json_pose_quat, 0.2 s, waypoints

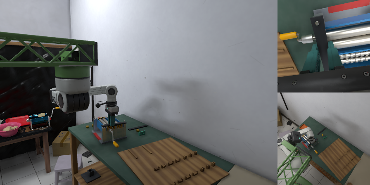R 643 140 129, 0 1 -100, 24 97 1, 21. Base. Camera -2 -701 569, 72 67 -21, 69 -73 4
{"arm": {"position": [0.643, 0.140, 0.129], "rotation": [0.000, -0.121, -0.993, -0.003], "gripper": 0.021}, "base": [0.000, 0.000, 0.000]}

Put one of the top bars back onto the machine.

{"arm": {"position": [0.642, 0.138, 0.127], "rotation": [0.001, -0.120, -0.993, 0.000], "gripper": 0.000}}
